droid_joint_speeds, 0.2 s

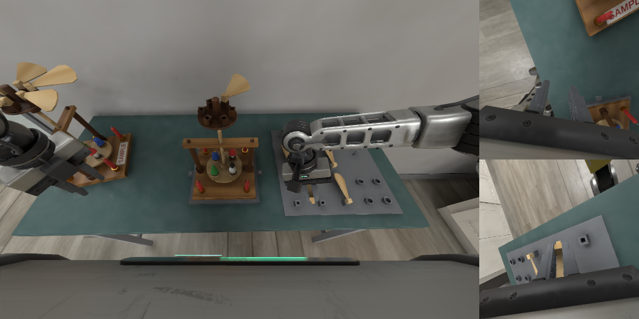R joints 75 38 -106 113 -94 99 90, 274 -209 885, -37 -39 -84, 11 88 -46, 12. L joints 87 97 -96 135 -96 83 -79, 270 360 982, 0 0 -100, 89 -46 0, 34. Torso joints 474. Base. Head 0 57. Camera 110 0 1334, 55 0 -84, 0 -100 0

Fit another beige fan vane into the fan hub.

[0.16, -0.02, 0.15, 0.16, 0.16, 0.08, -0.56, 1.00, 0.00, 0.00, 0.00, 0.00, 0.00, 0.00, 0.00, 0.69, 0.000, 0.000, 0.000, 0.00, 0.00, 0.00]
